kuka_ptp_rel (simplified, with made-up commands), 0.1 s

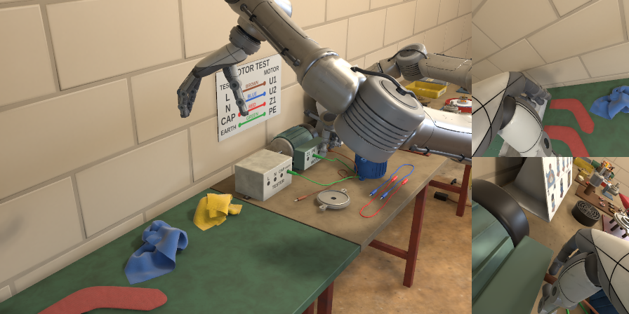R joints 77 56 -99 65 -107 76 -46, 687 -439 58, 15 6 -99, -16 -98 -9, 7, tips 17 35 121, 18 68 123, 7 47 70, -11 45 63. L joints 94 89 -61 87 -100 91 -136, 611 453 512, 0 0 -100, -89 -46 0, 104, tips 9 10 133, 25 -112 135, 6 -113 135, -11 -113 131. Torso joints 810. Camera 64 1250 833, 48 -77 -41, -85 -52 -2

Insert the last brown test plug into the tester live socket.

R: PTP_REL {A1 0.69, A2 1.02, A3 -0.02, A4 1.77, A5 0.05, A6 0.70, A7 0.51}
R: GRIP(8.4)
R: SET_middle({middle_x 0.0, middle_y 0.0, middle_z 3.7})
R: SET_ring({ring_x 0.0, ring_y 0.3, ring_z 2.2})
